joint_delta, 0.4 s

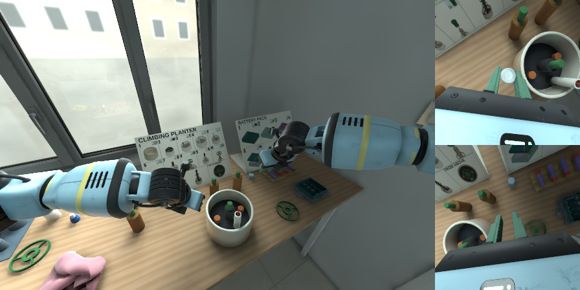R joints 131 36 -115 90 -92 55 41, 636 -190 185, 41 12 -90, 27 -96 0, 22. L joints 111 34 -97 113 -122 68 64, 525 80 128, 45 -19 -87, -38 -92 1, 28. Torso joints 433. Base. Camera 189 0 567, 86 0 -52, 0 -100 0

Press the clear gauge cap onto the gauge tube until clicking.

L554375541474629556451472
